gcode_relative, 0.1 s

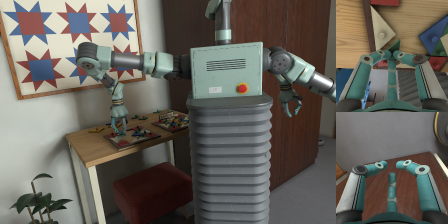R 320 -384 72, 14 -25 -96, 16 96 -23, 22, tips 0 -19 146, 16 9 146, -16 9 146. L 126 544 65, 0 0 -100, 97 -26 0, 7, tips 0 12 146, 10 -5 146, -11 -6 146. Base. Camera -988 84 462, 95 17 -26, 15 -99 -9

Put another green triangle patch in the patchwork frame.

T1 G91 G1 X0.0 Y0.0 Z0.0 A0.0 B0.0 C0.0 S22.0
T2 G91 G1 X-0.2 Y1.0 Z-6.3 A0.0 B0.0 C0.0 S0.0
